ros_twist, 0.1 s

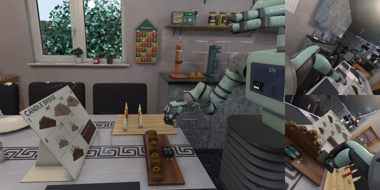R 463 -107 137, 33 1 -94, 94 0 33, 7, tips 13 29 104, 19 48 106, 5 49 105. L 457 357 504, 85 -51 -15, -52 -86 -4, 81, tips 13 10 103, 18 -89 104, 3 -89 105. Base. Camera 637 672 464, -5 -96 -26, -100 5 2

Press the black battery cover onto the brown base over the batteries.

right_twist: {linear: {x: 0.037, y: 0.212, z: -0.083}, angular: {x: 0.00, y: 0.53, z: 0.02}}
right_gripper: {position: 0.000}
right_thumb: {thumb_x: 0.000, thumb_y: 0.000, thumb_z: 0.000}
right_index: {index_x: 0.000, index_y: 0.000, index_z: 0.000}
right_middle: {middle_x: 0.000, middle_y: 0.000, middle_z: 0.000}
left_twist: {linear: {x: 0.000, y: 0.000, z: 0.000}, angular: {x: 0.00, y: 0.00, z: 0.00}}
left_gripper: {position: 0.081}
left_thumb: {thumb_x: 0.000, thumb_y: 0.000, thumb_z: 0.000}
left_index: {index_x: 0.000, index_y: 0.000, index_z: 0.000}
left_middle: {middle_x: 0.000, middle_y: 0.000, middle_z: 0.000}
cmd_vel: {linear: {x: 0.000, y: 0.000}, angular: {z: 0.00}}
